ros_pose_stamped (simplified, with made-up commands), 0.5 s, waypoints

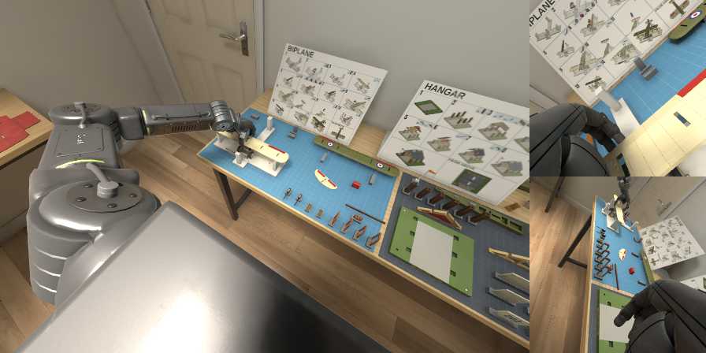R 300 -448 1043, 0 0 -100, 50 86 0, 28, tips 12 12 105, 13 67 105, 5 37 62, -9 34 55, -18 33 50. L 527 383 887, 2 -1 -100, -100 -1 -2, 49, tips 13 -7 105, 20 -69 105, 5 -69 105, -9 -35 47, -18 -36 43. Base. Head 32 56. Camera 112 38 1430, 47 30 -83, 54 -84 0
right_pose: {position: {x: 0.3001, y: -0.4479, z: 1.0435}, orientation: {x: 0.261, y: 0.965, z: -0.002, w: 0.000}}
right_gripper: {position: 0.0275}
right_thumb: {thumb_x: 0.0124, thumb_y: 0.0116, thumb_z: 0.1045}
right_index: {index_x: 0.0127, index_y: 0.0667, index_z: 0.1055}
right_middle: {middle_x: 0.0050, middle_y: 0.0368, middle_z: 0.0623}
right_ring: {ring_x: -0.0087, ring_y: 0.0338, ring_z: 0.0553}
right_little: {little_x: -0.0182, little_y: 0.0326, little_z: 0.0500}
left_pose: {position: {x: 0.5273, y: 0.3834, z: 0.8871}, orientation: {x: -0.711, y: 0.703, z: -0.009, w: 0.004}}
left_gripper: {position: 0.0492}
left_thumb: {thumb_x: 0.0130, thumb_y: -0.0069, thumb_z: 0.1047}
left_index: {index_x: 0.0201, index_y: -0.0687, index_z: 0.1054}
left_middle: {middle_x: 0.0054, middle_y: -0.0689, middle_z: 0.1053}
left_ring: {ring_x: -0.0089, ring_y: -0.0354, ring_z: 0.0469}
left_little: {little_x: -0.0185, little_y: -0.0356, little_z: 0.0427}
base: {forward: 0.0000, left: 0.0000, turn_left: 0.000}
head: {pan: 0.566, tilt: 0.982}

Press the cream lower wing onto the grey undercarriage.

right_pose: {position: {x: 0.2999, y: -0.4478, z: 1.0436}, orientation: {x: 0.261, y: 0.965, z: -0.001, w: 0.000}}
right_gripper: {position: 0.0279}
right_thumb: {thumb_x: 0.0125, thumb_y: 0.0116, thumb_z: 0.1045}
right_index: {index_x: 0.0130, index_y: 0.0668, index_z: 0.1054}
right_middle: {middle_x: 0.0051, middle_y: 0.0368, middle_z: 0.0624}
right_ring: {ring_x: -0.0088, ring_y: 0.0338, ring_z: 0.0552}
right_little: {little_x: -0.0180, little_y: 0.0326, little_z: 0.0501}
left_pose: {position: {x: 0.5275, y: 0.3837, z: 0.8827}, orientation: {x: -0.711, y: 0.703, z: -0.014, w: 0.007}}
left_gripper: {position: 0.0346}
left_thumb: {thumb_x: 0.0129, thumb_y: -0.0185, thumb_z: 0.1047}
left_index: {index_x: 0.0191, index_y: -0.0622, index_z: 0.1044}
left_middle: {middle_x: 0.0052, middle_y: -0.0625, middle_z: 0.1042}
left_ring: {ring_x: -0.0091, ring_y: -0.0355, ring_z: 0.0468}
left_little: {little_x: -0.0181, little_y: -0.0356, little_z: 0.0426}
base: {forward: 0.0000, left: -0.0001, turn_left: 0.000}
